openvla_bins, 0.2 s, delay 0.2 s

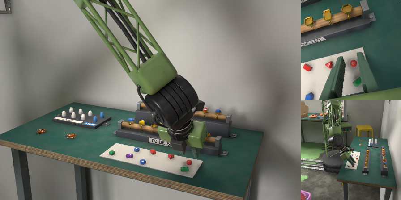R 109 147 880, 26 61 75, 90 13 -42, 27. Camera 432, 0 -95 -30

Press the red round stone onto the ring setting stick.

128 128 128 128 128 128 65
